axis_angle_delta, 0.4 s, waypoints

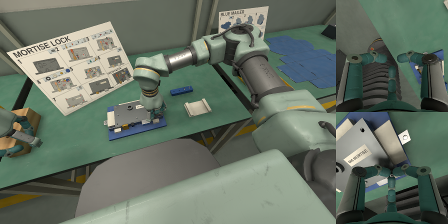R 428 -54 42, 0 0 -100, -87 -50 0, 8, tips 0 -12 132, 11 5 132, -11 5 132. L 348 328 169, 0 0 -100, 100 4 0, 25, tips 0 21 132, 18 -10 133, -18 -10 133. Base. Camera 94 -19 537, 54 -17 -82, -29 -96 0

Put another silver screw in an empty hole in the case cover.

right position: 0.0 0.0 2.1; gripper: 0.8; thumb: 0.0 0.0 0.0; index: 0.0 0.0 0.0; middle: 0.1 0.0 0.0
left position: 0.0 0.0 0.0; rotation: 0.94 -0.34 -0.02 0.1; gripper: 2.5; thumb: 0.0 0.0 0.0; index: 0.1 0.1 0.0; middle: 0.0 0.1 0.0
base: 0.0 0.0 0.0
